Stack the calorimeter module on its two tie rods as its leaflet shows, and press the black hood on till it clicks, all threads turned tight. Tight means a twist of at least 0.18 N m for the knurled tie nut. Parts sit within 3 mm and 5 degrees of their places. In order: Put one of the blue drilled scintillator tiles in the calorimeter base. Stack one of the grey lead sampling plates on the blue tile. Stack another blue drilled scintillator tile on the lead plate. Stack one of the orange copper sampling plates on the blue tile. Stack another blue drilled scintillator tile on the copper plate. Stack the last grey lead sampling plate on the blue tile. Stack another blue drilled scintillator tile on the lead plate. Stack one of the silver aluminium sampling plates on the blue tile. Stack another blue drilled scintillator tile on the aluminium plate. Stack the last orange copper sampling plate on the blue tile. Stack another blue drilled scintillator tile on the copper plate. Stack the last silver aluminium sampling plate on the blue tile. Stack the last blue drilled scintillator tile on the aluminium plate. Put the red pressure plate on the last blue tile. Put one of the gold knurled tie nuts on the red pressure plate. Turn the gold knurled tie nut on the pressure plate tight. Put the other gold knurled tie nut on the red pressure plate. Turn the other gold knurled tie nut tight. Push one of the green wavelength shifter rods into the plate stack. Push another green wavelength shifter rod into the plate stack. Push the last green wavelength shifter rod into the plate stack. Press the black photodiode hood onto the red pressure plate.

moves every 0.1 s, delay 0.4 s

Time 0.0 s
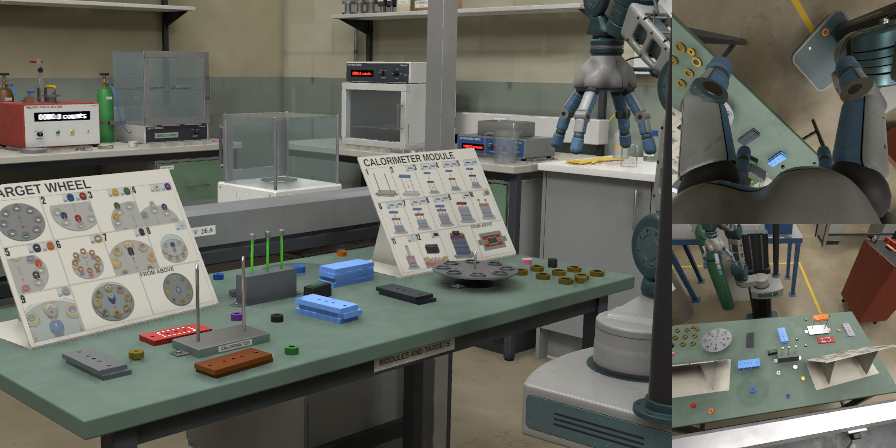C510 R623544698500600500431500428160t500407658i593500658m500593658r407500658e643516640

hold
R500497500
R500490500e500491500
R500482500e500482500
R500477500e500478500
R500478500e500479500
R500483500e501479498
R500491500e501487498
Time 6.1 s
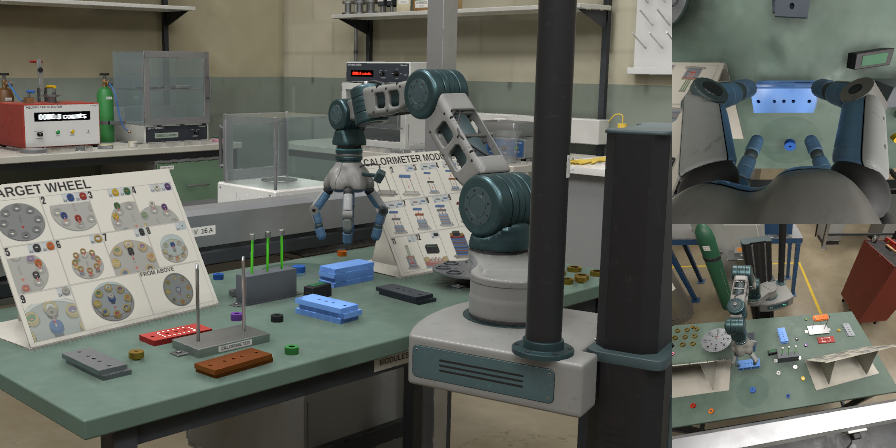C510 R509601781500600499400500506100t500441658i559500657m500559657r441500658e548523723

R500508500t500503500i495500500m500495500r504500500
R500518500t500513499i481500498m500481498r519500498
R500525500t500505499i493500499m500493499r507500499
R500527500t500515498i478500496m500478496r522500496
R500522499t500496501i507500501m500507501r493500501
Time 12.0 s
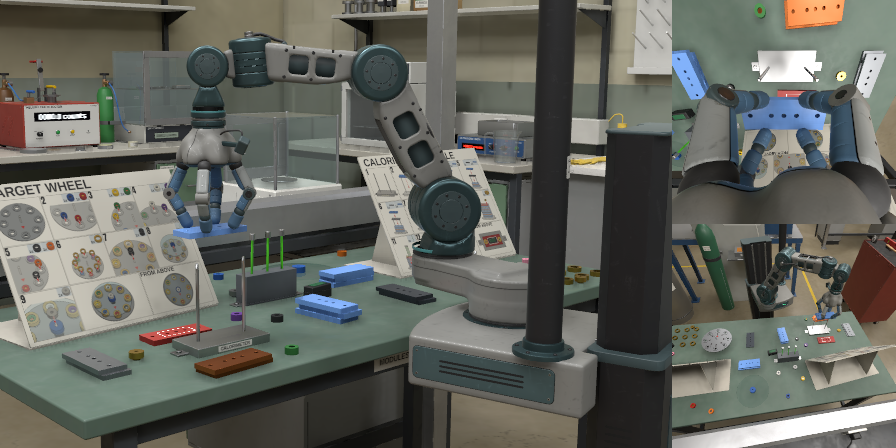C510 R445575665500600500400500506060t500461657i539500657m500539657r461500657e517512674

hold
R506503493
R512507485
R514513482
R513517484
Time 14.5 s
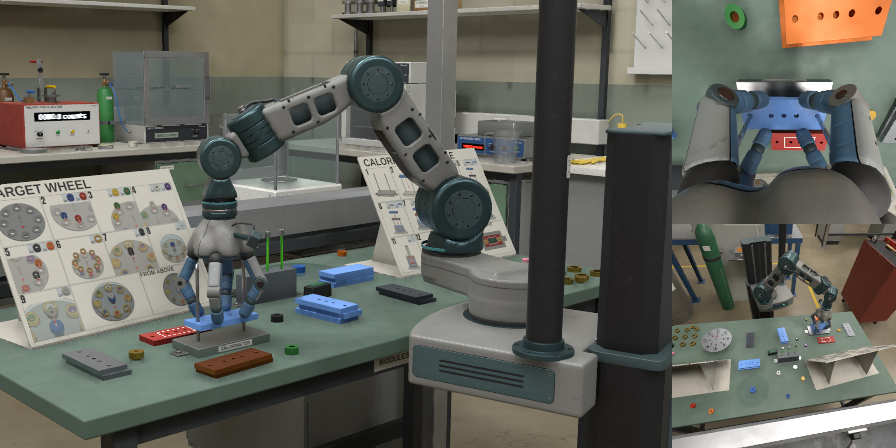C510 R451613657500600500400500506060t500461657i539500657m500539657r461500657e514517671

Rt500505499i489500497m500489497r510500497
Rt500491500i507500500m500507500r493500500
Rt500481501i519500501m500519501r481500501
Rt500480501i522500501m500522501r478500501
Ri515500500m500515500r485500500
Rt500496500r494500500
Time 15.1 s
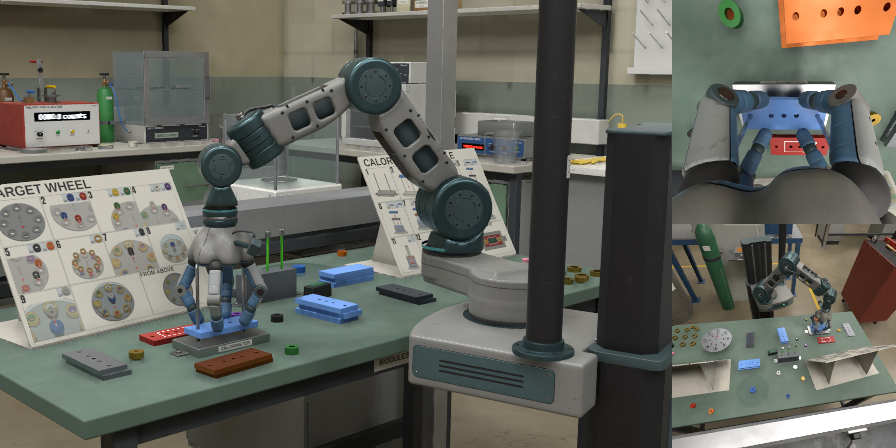C510 R451616657500600500400500506060t500461657i539500657m500539657r461500657e514518671

hold
R500498500
R500488500
R500475500
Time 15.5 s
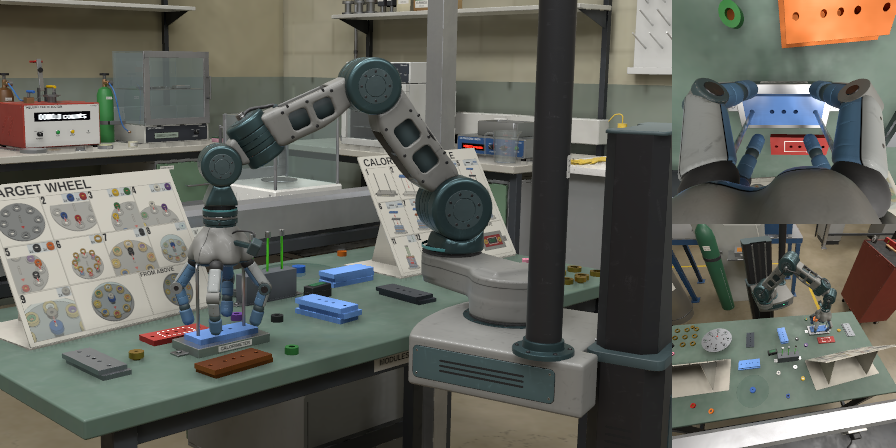C510 R451616657500600500400500506098t500441658i558500658m500558658r442500657e514518671

R500458500
R500446501
R500446500
R501455500
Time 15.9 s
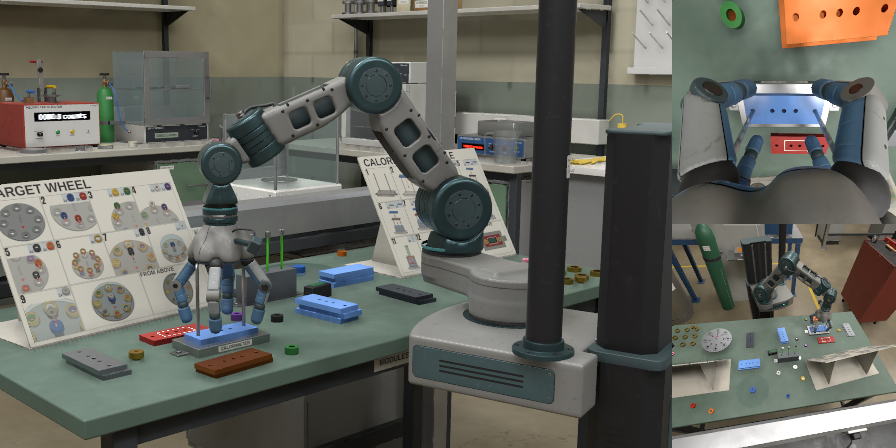C510 R451614657500600500400500506100t500441658i560500657m500560657r441500657e514517671

R503469502501504499500
R507481506501509499500
R521487518500515500500
R536488531500519500500
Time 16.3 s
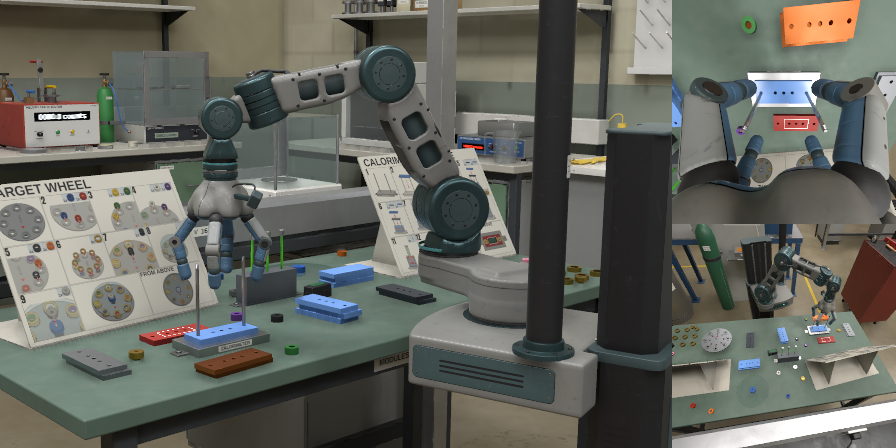C510 R451594657499600500400499506100t500441658i560500657m500560657r441500657e520512672

R546490540500520500500
R548495544500519499500
R548499545500518499500
R548502546500517499500
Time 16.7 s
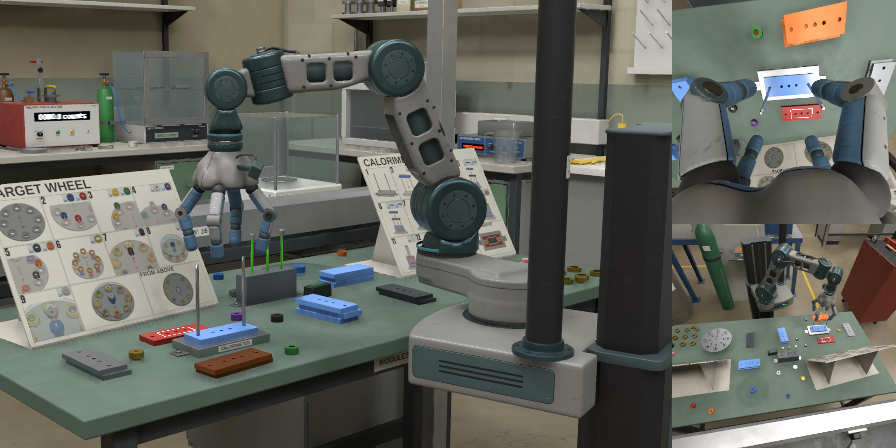C510 R455584661500600500402500519100t500441658i560500657m500560657r441500657e526509674

R548505546500517499500
R547507546500518499500
R546510547500518499500
R545513547500519499500e533500505
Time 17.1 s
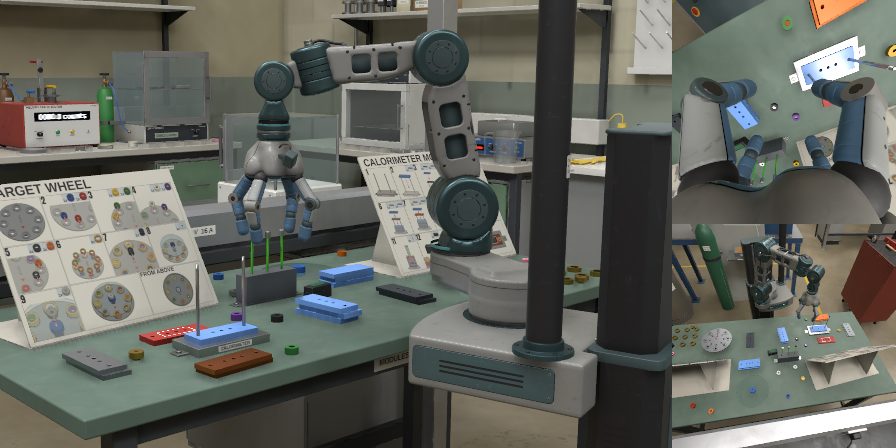C510 R475581679499600500411499546100t500441658i560500657m500560657r441500657e547505682

R544516546500520500500
R544517546500521500500
R542520546500522499500
R541522546501523499500
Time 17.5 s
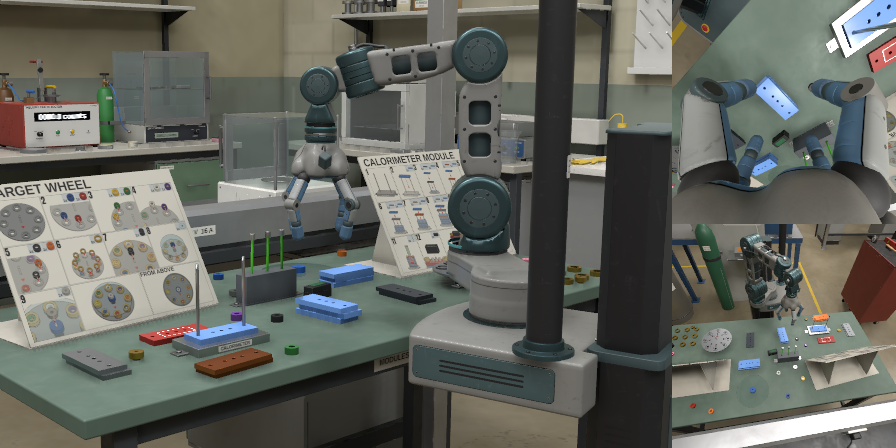C510 R495584698500600500426500567100t500441658i560500657m500560657r441500657e565504685

R541523547501524500500
R540524546501525500500
R535525543501527500500
R529525538501528500500
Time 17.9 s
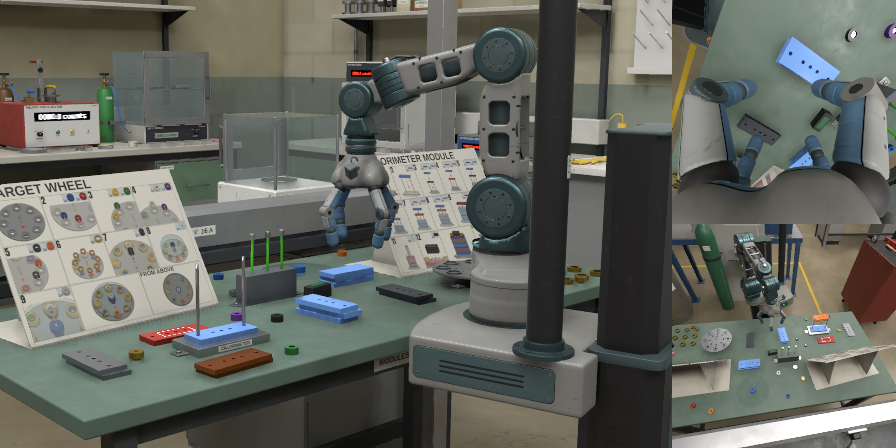C510 R514592718500600499450501587100t500441658i560500657m500560657r441500658e575504686

R519519525501523500500
R509513512501515500500
R502506504501508499500
hold
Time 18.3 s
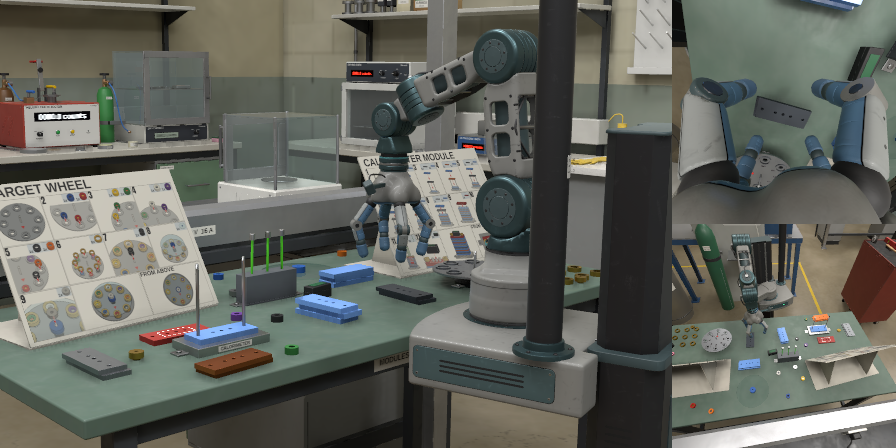C510 R530601735500600499480501598100t500441658i560500657m500560657r441500657e576505690

R499500500500500500500
hold
hold
R499509500t500502500i497500500m500497500r503500500
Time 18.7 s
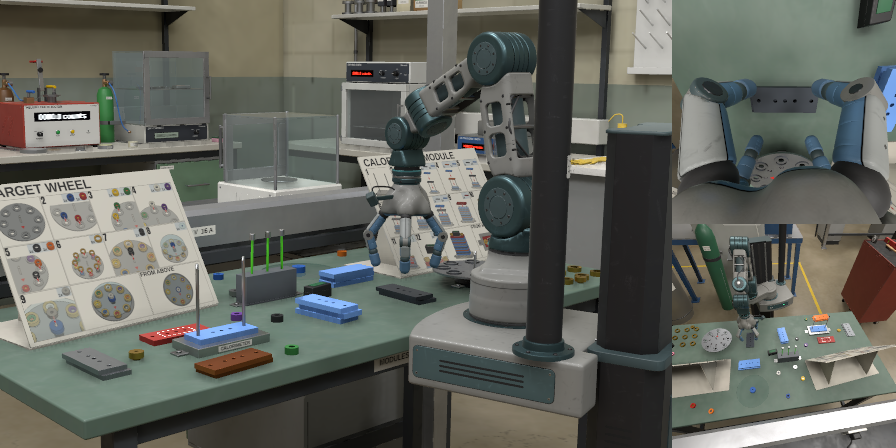C510 R537608744500600500510500599100t500441658i560500657m500560657r441500658e574506695

R499520500500499500500t500507499i490500499m500489499r510500499e496504510
R500528500t500502500i496500500m500496500r504500500
R501531500t500509499i488500499m500488499r512500499
R500525500t500500501i501500501m500502501r498500501
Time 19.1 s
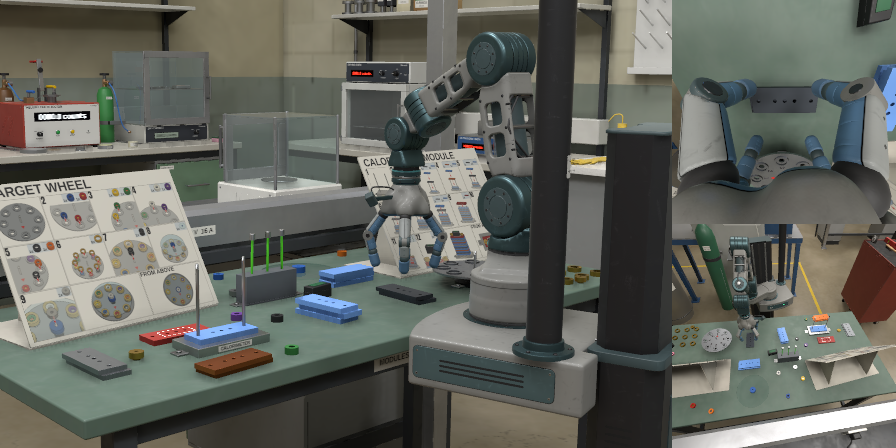C510 R537608744500600500510500599100t500441658i560500657m500560657r441500658e574506695

R499516500t500499500r497500500
R500507500
R500503499i503500500
hold
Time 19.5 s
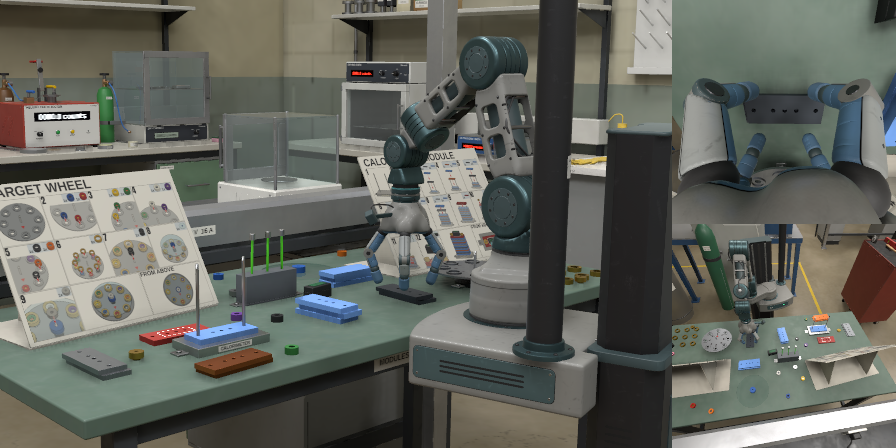C510 R537617744500600499510501600090t500445657i554500657m500553657r447500657e571508700

hold
hold
Rt500505500i495500500m500495500r505500500
hold
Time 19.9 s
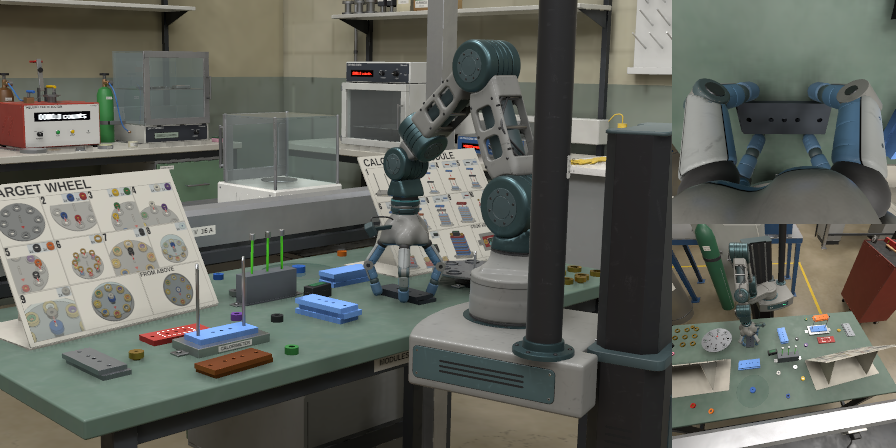C510 R537624744500600499510500600091t500445657i554500658m500555658r445500657e569509703

Rt500505500i495500500m500495500r505500500
Rt500505500i495500500m500501500r505500500
Rt500505500i495500500r499500500
Rt500505500i495500500r499500500
Rt500505500i495500500
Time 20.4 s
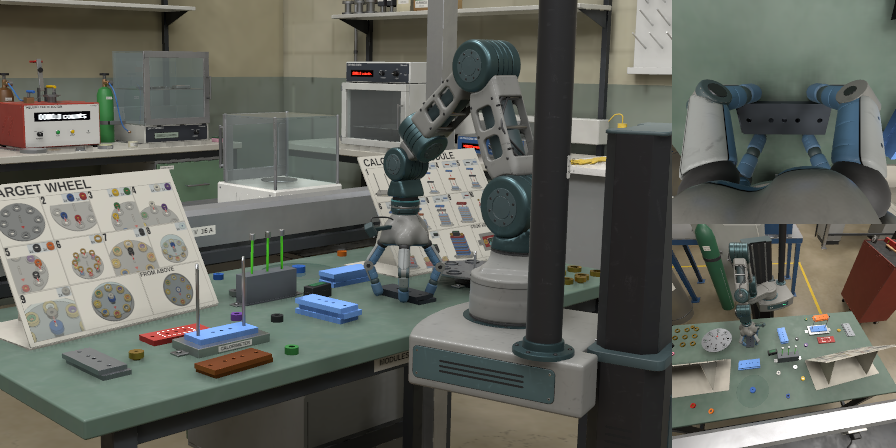C510 R537624744500600500510500600084t500449657i551500658m500552658r448500657e569509703

Rt500499500i494500500
Ri498500500
Rt500509498i487500497m500485498r515500498
Rt500520495i473500491m500471493r529500493
Rt500525491i463500484m500461487r539500487
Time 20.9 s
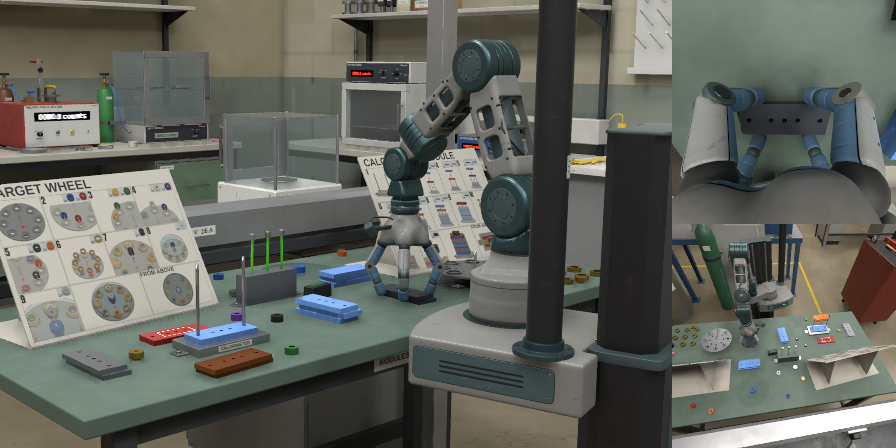C510 R536624744500600500509500600079t500455657i545500658m500554658r448500657e569509703

Rt500522492
hold
Ri467500485
hold
R500499500
hold
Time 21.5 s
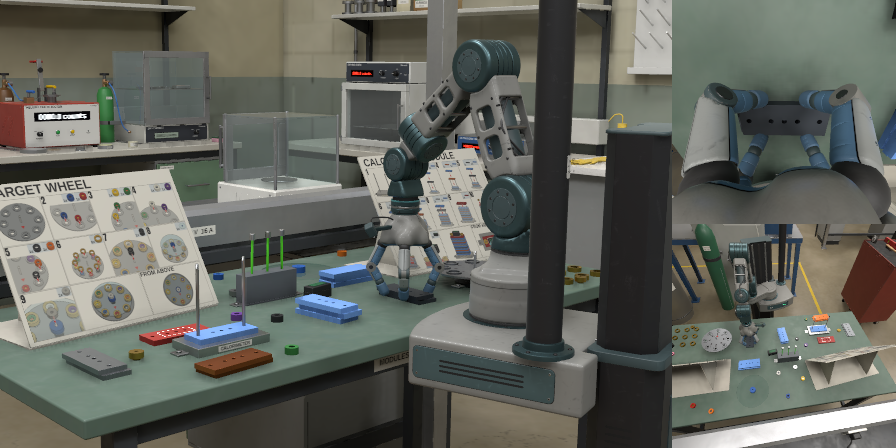C510 R537624744500600500510500600070t500459656i540500657m500549657r452500657e569509703

R499498500
R499496500
R500491500
R500486500501499500500
R498483498500495500500
R494480495500488500500
R485477488500481500500
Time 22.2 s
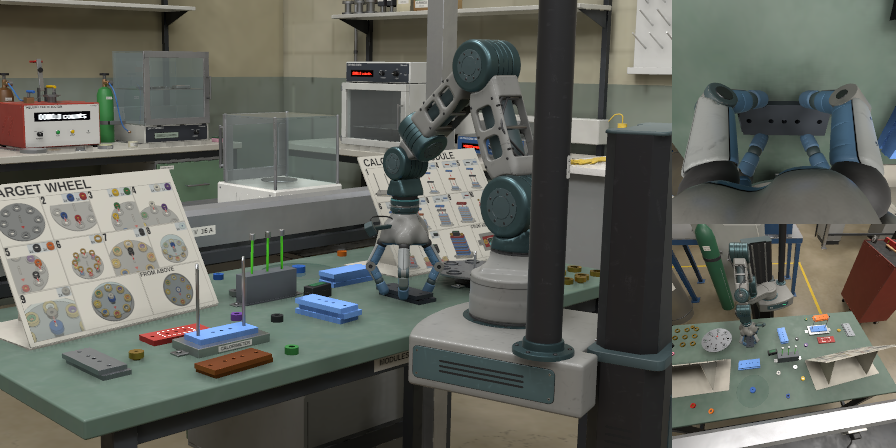C510 R536623744500600500509500600070t500459656i540500657m500549657r453500657e569509702

R472472478500475500500
R461468470500472500500
R456467467500473500500
R456468465500476500500
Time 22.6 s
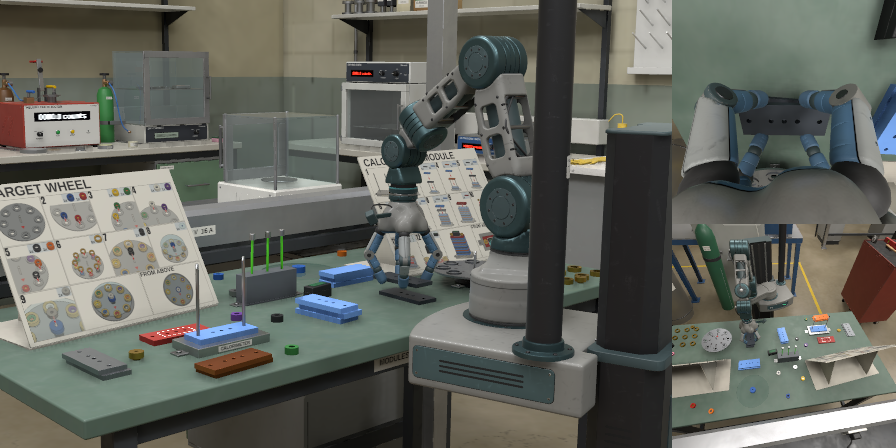C510 R535616742500600500497500600070t500459656i540500657m500549657r453500657e571507699

R456469464500478500500
R456470462500479500500
R456471461499480500500
R455472461499481500500
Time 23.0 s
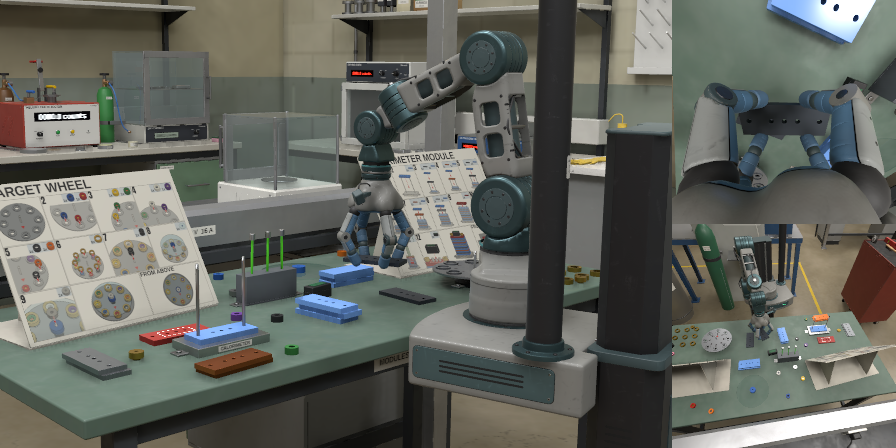C510 R518603730500600500459500591070t500459656i540500657m500549657r453500657e570505692

R455474461500482500500
R455477459500483500500
R456478458500484500500
R455480458500484500500
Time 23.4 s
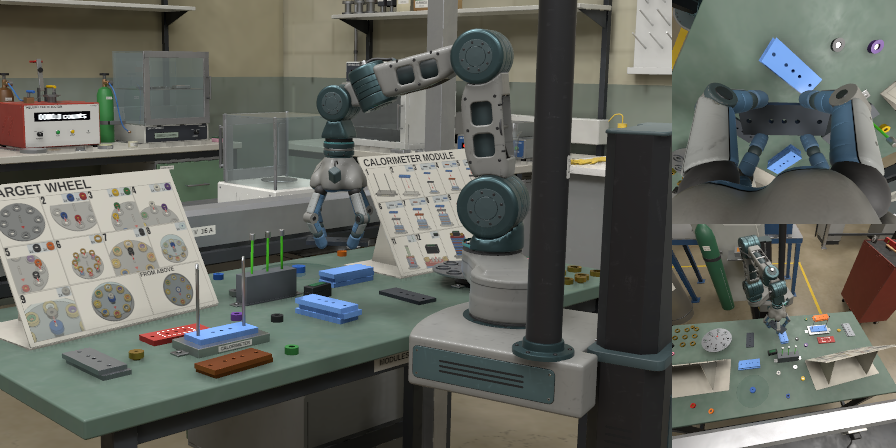C510 R499591714500600500433500575070t500459656i540500657m500549657r453500657e565505688

R455482458500484500500e462505493
R455485457500484500500
R456487456499485501500
R455490456499484501500i468501486m499464487r536501486
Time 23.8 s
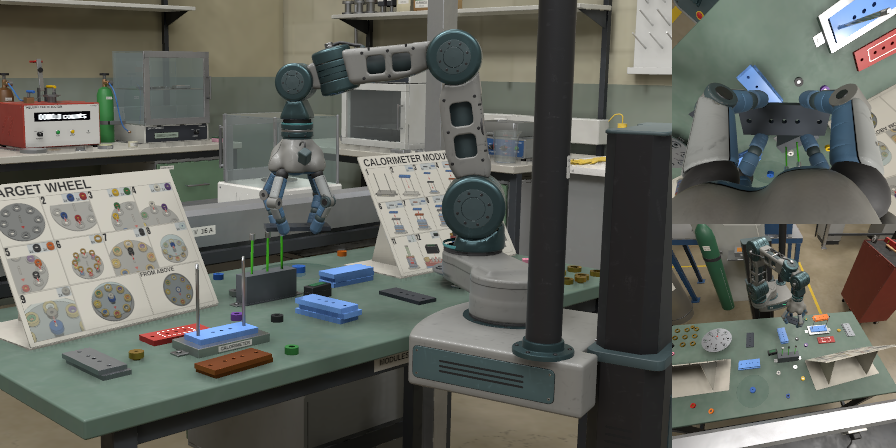C510 R480581697500600500417500556070t500459656i540500657m500549657r453500657e552505686

R456492457500483501500
R463496464500483501500
R474500474500485501500
R485502485500488501500
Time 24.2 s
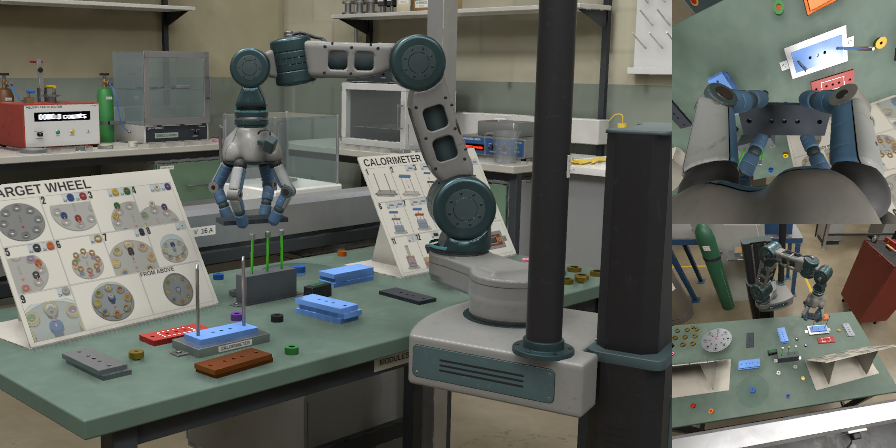C510 R460575679501600500406501535070t500459656i540500657m500549657r453500657e535508681

R494501494500492501500
R498501498500496500500
hold
R500499500500500501500
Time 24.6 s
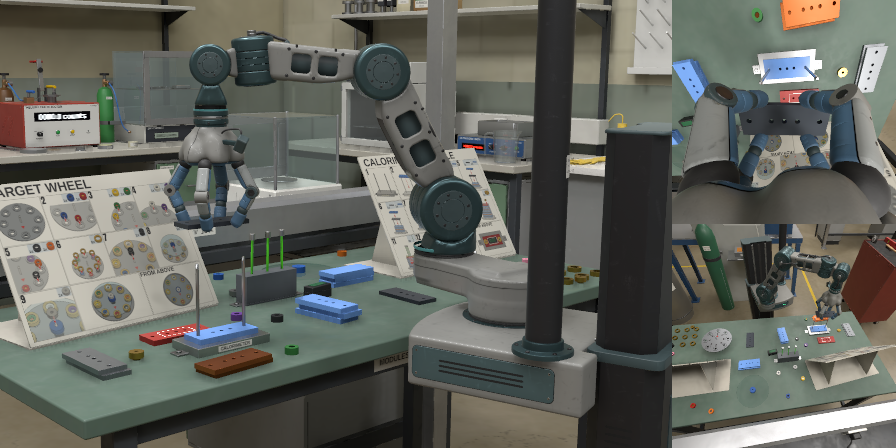C510 R446575665501600500401501512070t500459656i540500657m500549657r453500657e518512674

R501498500500500501500
hold
hold
R500498500
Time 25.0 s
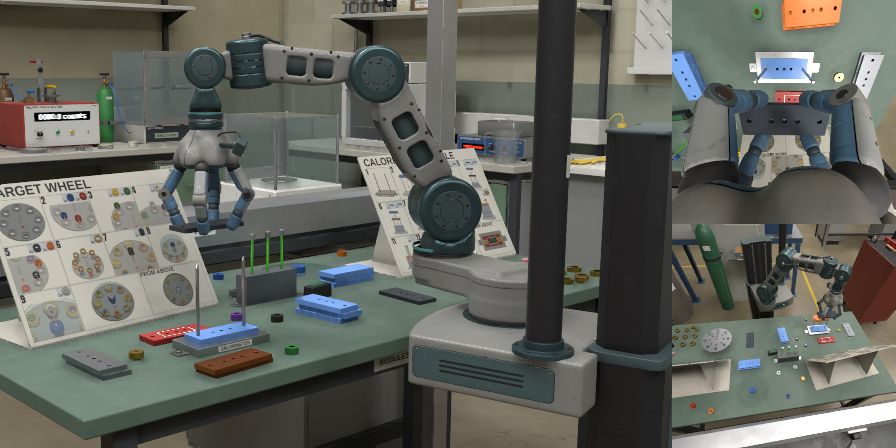C510 R445576664500600500400500506070t500459656i540500657m500549657r453500657e516513673

R504501496
R510508490500499500500
R514515485i468501486m499464487r536501486
R515521484500499500500i468501486m499464487r536501486
R512522488i468501486m499464487r536501486
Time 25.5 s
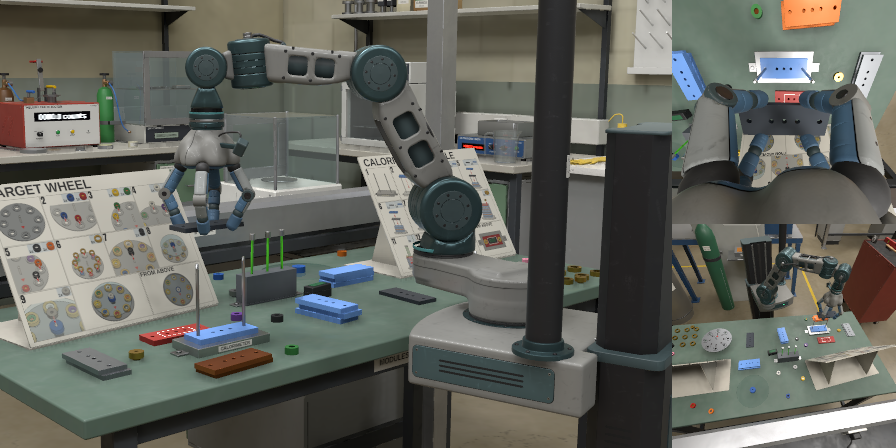C510 R445576664500600500400500506070t500459656i540500657m500549657r453500657e517512673

R506518494t500520493i468501486m499464487r536501486
R502514499i468501486m499464487r536501486
R501513501i468501486m499464487r536501486
R501509500i468501486m499464487r536501486
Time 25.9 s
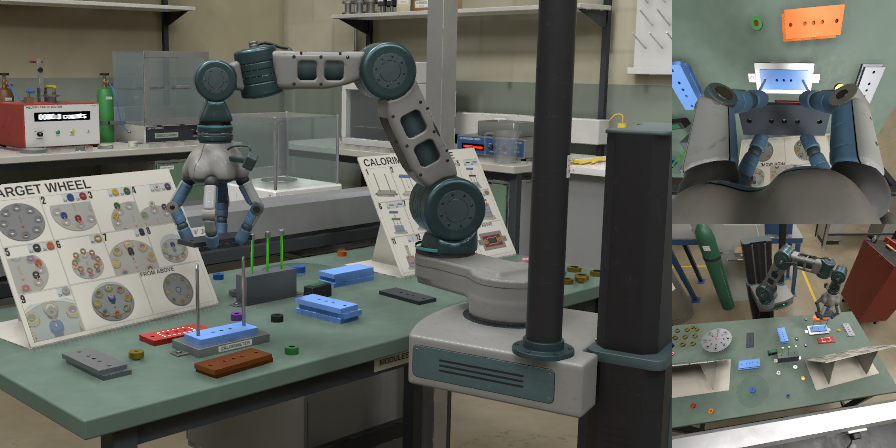C510 R450582658500600500400500505070t500459656i540500657m500549657r453500657e520511672

R500503500i468501486m499464487r536501486
Ri468501486m499464487r536501486
Ri468501486m499464487r536501486
Ri468501486m499464487r536502486
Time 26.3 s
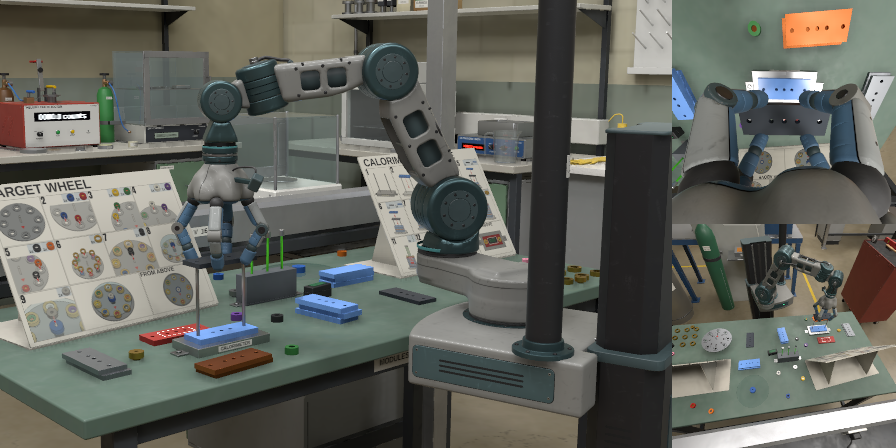C510 R451589657500600500400500505070t500459656i540500657m500549657r453500657e521512672

R500500500i468502486m499464487r536502486
R500509500i468502486m499464487r536502486
R500519500i468502486m499464487r536502486
R500530500i468502486m499464487r536502486
R501536500i468502486m499464487r536502486e492510500
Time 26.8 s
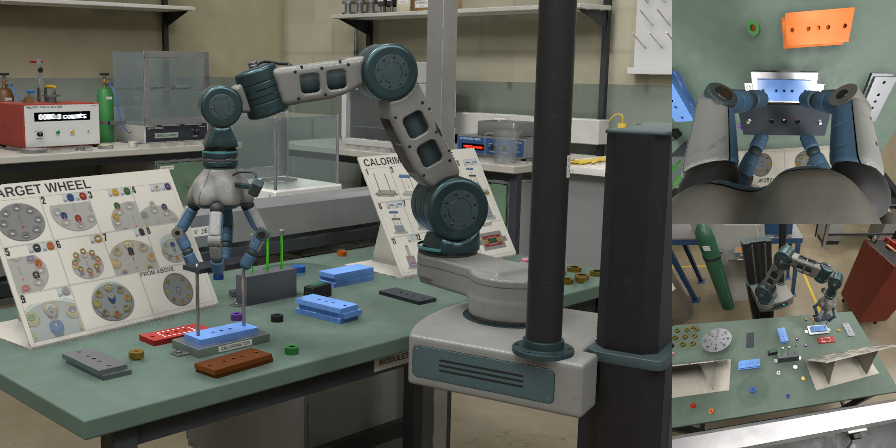C510 R451591657500600500400500505070t500459656i540500657m500549657r453500657e520512672

R501537500i468502486m499464487r536502486
R501533500i468502486m499464487r536502486
R500523500i468502486m499464487r536502486
R500514500i468502486m499464487r536502486
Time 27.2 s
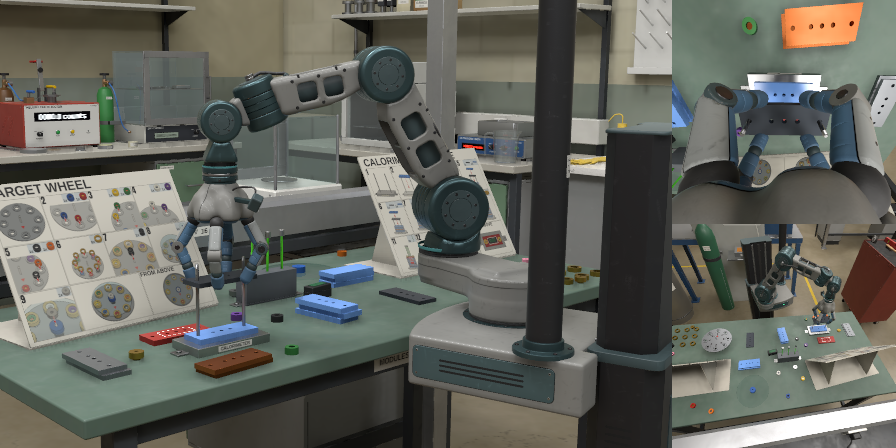C510 R451597657500600500400500505070t500459656i540500657m500548657r453500657e518513672

R501505501i468502486m499464487r536502486
Ri468502486m499464487r536502486
R500498500i468502486m499464487r536502486
Ri468502486m499464487r536502486
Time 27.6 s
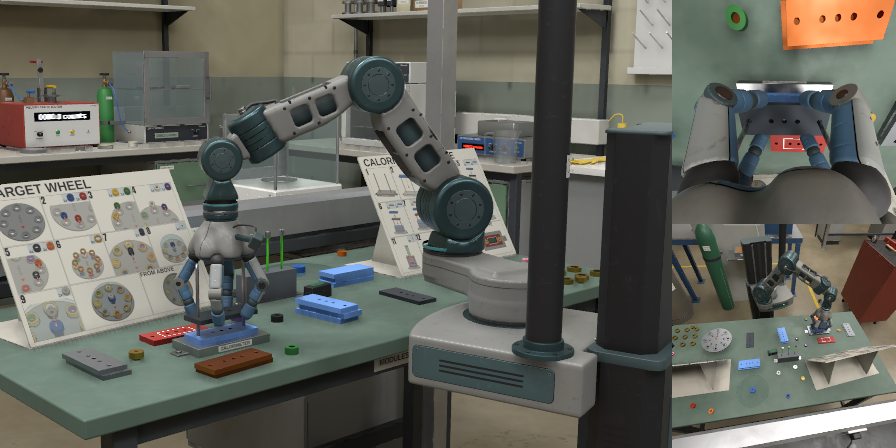C510 R451614657500600500400500505070t500459656i540500657m500548657r453500657e514517671

Ri468502486m499464487r536502486
R500499500t500510497i483501495m499481495r519501495
Rt500501500i499500500m500501500r500500499
Rt500498500i502500500m500502500r498500500
Rt500496500i504500500m500504500r496500500
Rt500488500i514500500m500509500r491500500
Rt500484501i517500500m500511500r489500500
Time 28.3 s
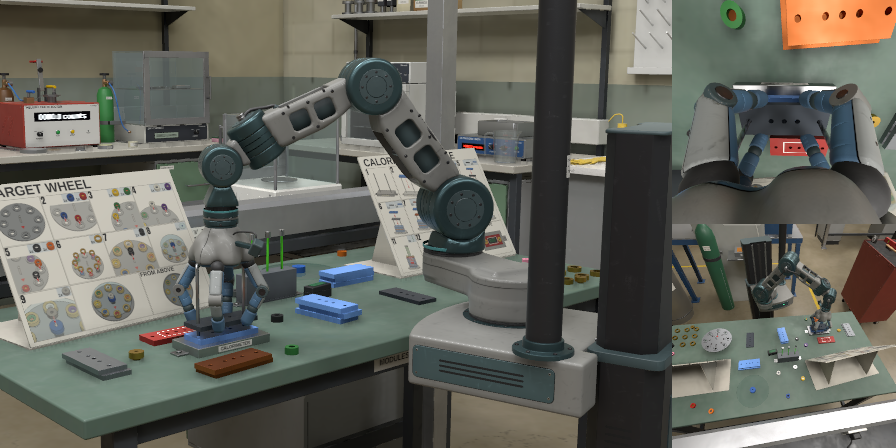C510 R451616657500600500400500505071t500459656i540500657m500549657r452500657e514518671

Rt500488501m500506500r493500500
hold
hold
hold
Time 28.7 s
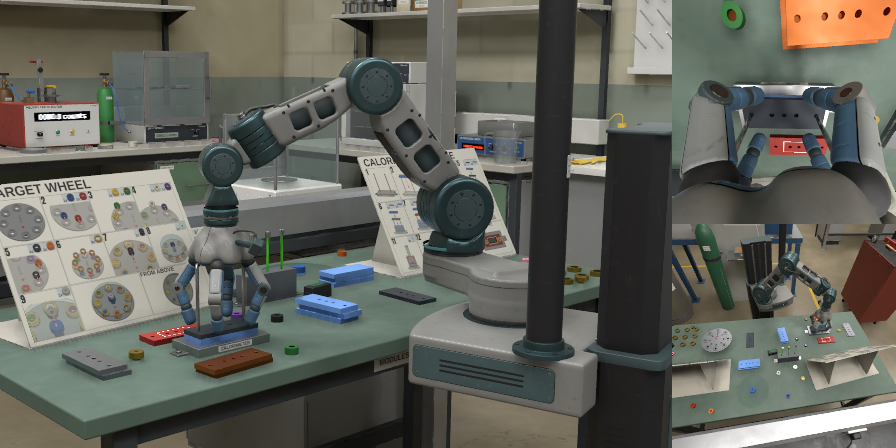C510 R451616657500600500400500505082t500453657i546500657m500554657r448500657e514518671

R500494500
R500483500
R500467500
R500451500
R500446500
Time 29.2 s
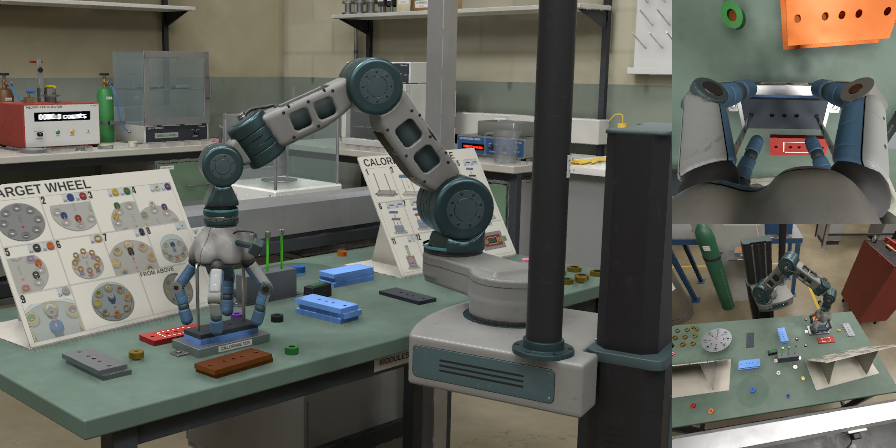C510 R451616657500600500400500505100t500441657i559500657m500560657r441500657e514518671

R500449500
R502460503
R505474509
R511483521
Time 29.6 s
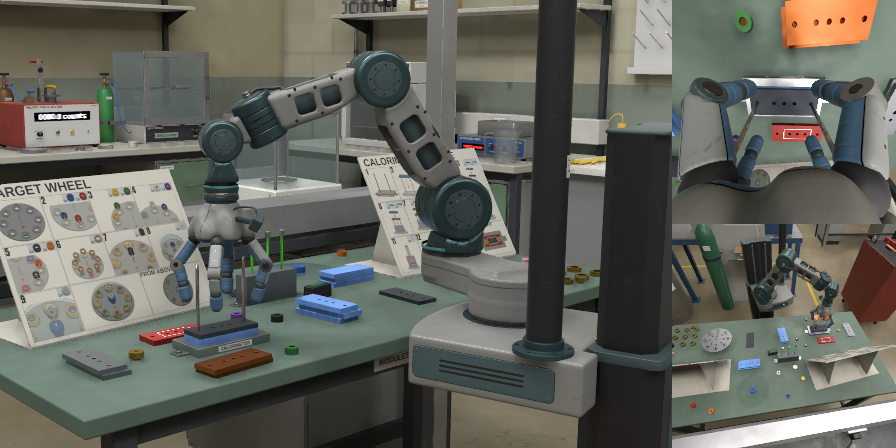C510 R451603657500600500400500505100t500441657i559500657m500560657r441500657e518514672

R518487537
R524489550
R527490556
R528491557
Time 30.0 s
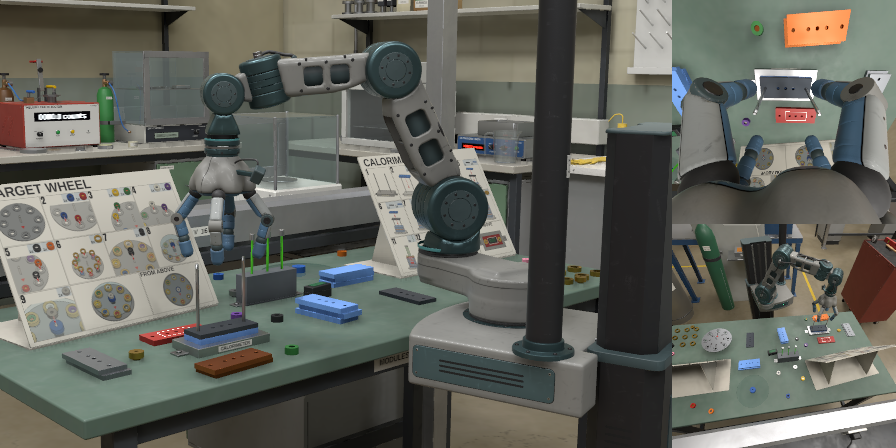C510 R452585659500600500400500505100t500441657i559500657m500560657r441500657e523511673

R528493558
R528495559
R527496559e521501518
R527497559
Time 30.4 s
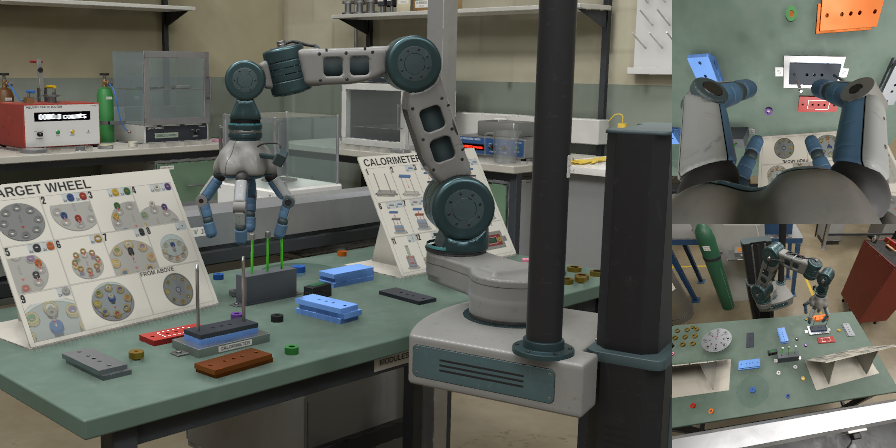C510 R462580678500600500400500505100t500441657i559500657m500560657r441500657e534508681

R527498560
R527500559
R527503558
R528507558
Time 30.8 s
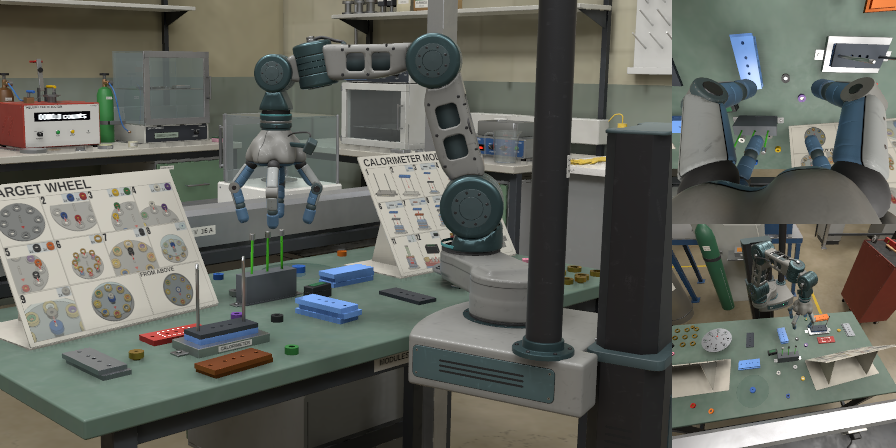C510 R474578702500600500400500504100t500441657i559500657m500560657r441500657e545507688

R527511558
R526515557
R525518557501501500500
R523523556
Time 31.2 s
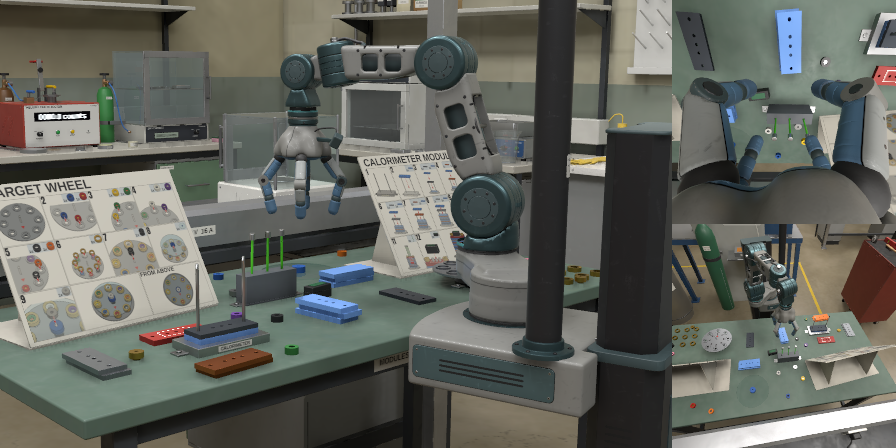C510 R484578725500600499400500504100t500441657i559500657m500560657r441500657e550508695

R521528555e498518531
R518531553
R515534549
R509533539
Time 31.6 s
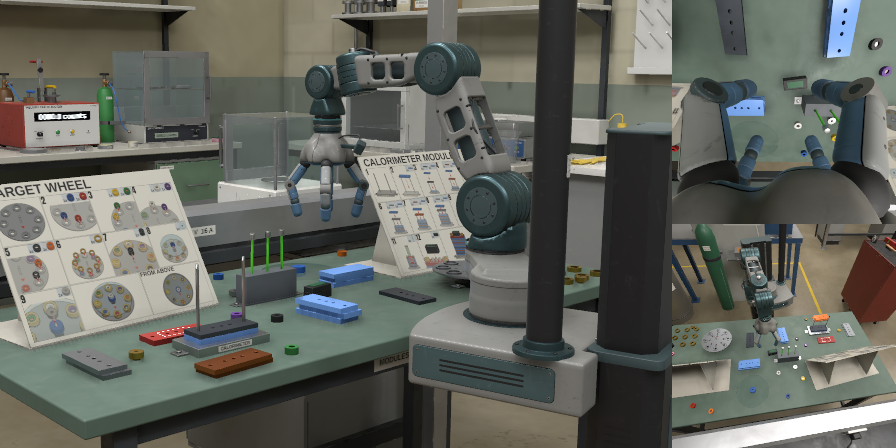C510 R498584752500600499400500505100t500441657i559500657m500560657r441500657e551511705

R504527525
R501517512
R499508504
hold
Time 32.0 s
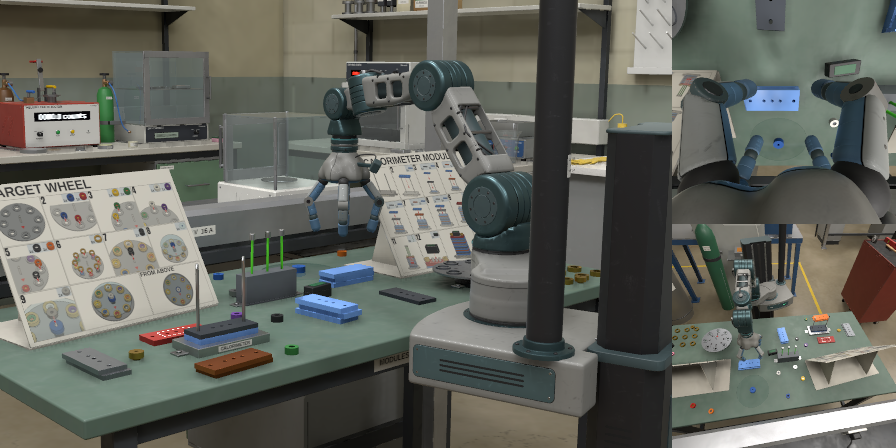C510 R506597775500600499400500505100t500441657i559500657m500560657r441500657e550520719

hold
hold
hold
hold
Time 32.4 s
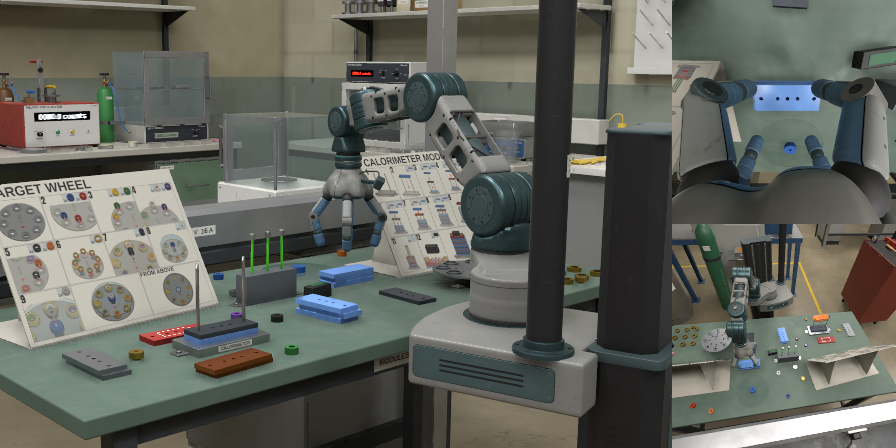C510 R508605782500600499400500505100t500441657i559500657m500560657r441500657e548524724

R500509497t500503500i496500500m500496500r504500500
R500520495t500511499i483500499m500483499r517500499
R500529495t500504500i494500500m500494500r506500500
R499531497t500513498i480500497m500480497r520500497
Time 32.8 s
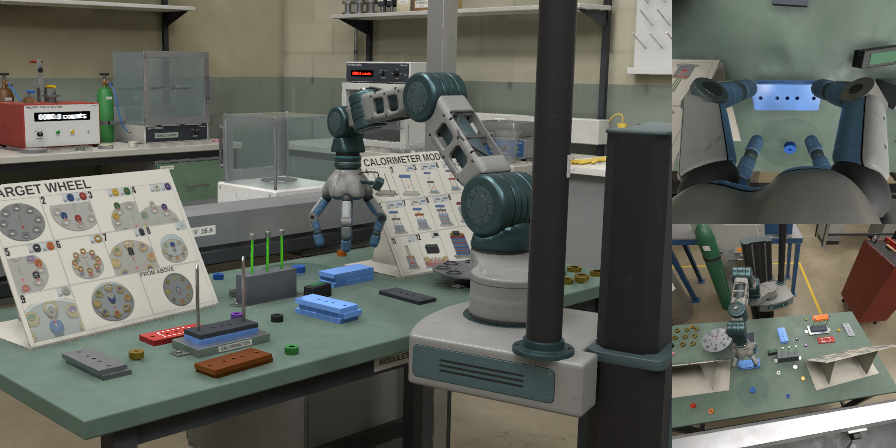C510 R508605782500600500400500505100t500441657i559500657m500560657r441500657e548524724

R499526498t500497500i506500500m500505500r494500500
R500517499i508500501r492500501
R501508500m500511501
hold
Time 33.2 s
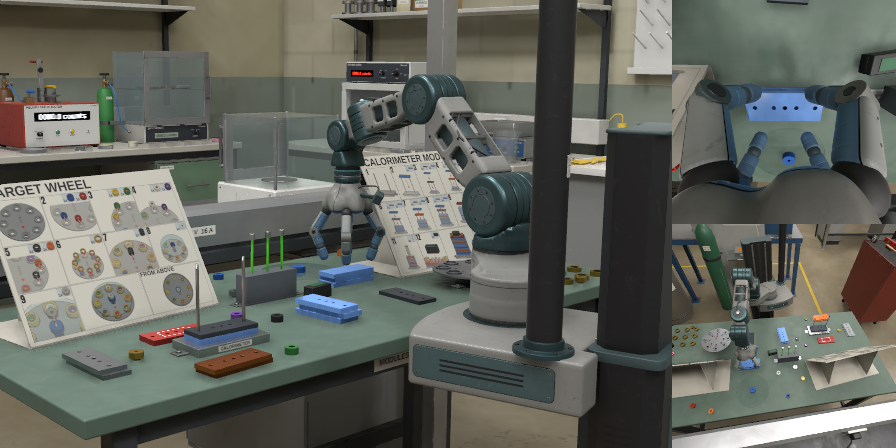C510 R508614780500600500400500505083t500448657i549500657m500550657r451500657e548525724

hold
hold
Rt500505500i495500500m500495500r505500500
hold
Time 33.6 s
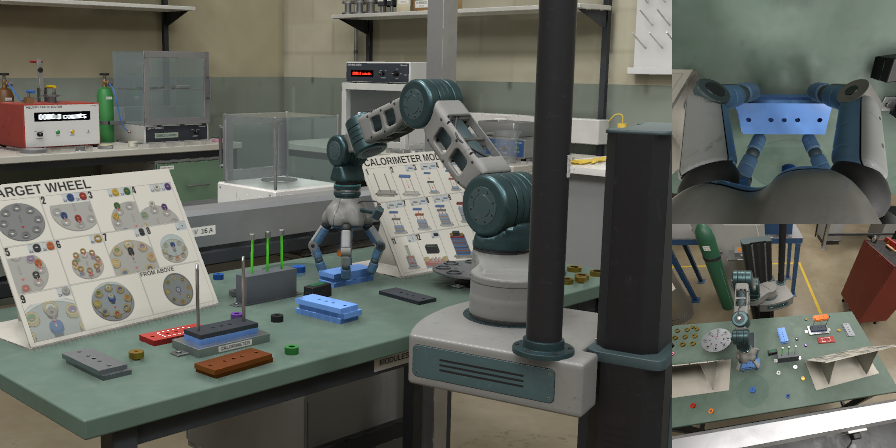C510 R508620780500600500400500505089t500446657i554500658m500554657r446500657e547527726

Rt500505500i495500500m500495500r505500500
Rt500504500i495500500m500495500r505500500
Rt500504500i495500500m500495500r505500500
Rt500504500i494500500m500495500r505500500
Rt500499500i494500500m500495500r505500500
Rt500503500i494500499m500495499r506500499
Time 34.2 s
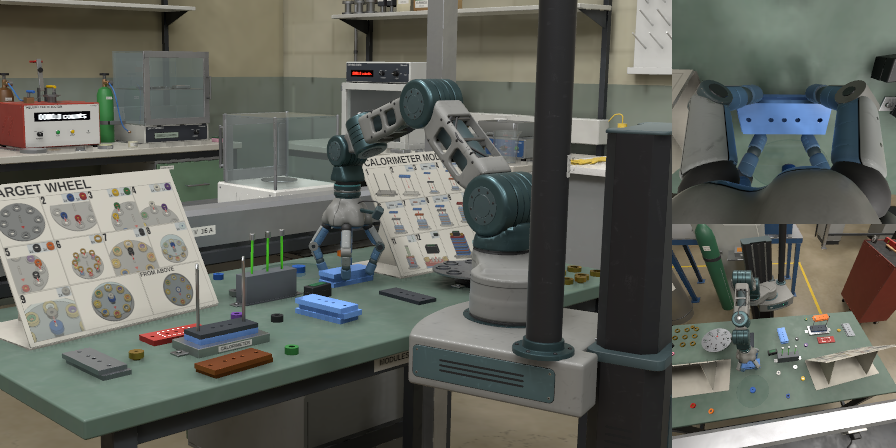C510 R508620780500600500400500505080t500451657i550500658m500550657r450500658e547527726

Rt500510498i485500496m500485496r515500496
Rt500516496i476500492m500476493r524500493
Rt500516495i474500491m500475492r525500492
Ri475500492m500476493
Rm500476493
hold
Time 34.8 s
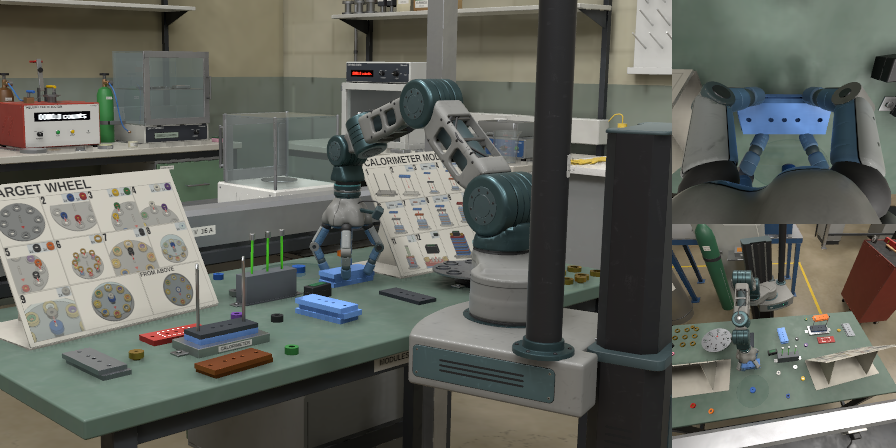C510 R508620780500600500400500505073t500454657i546500658m500546657r454500658e547527726

hold
R500499500
R500498500
R500497500
R500495500
R500487499
R499479496
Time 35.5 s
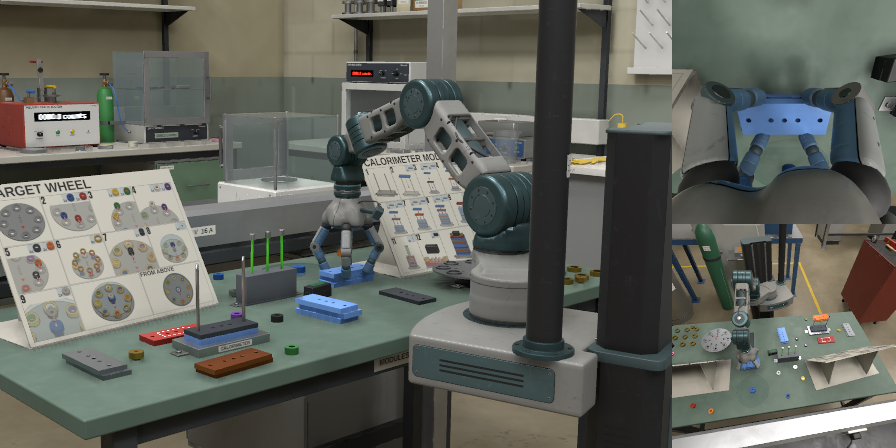C510 R508620780500600500400500505071t500456656i544500657m500545657r455500657e547527726

R498470484
R496464470
R493460458e512476469
R489461450e513478467
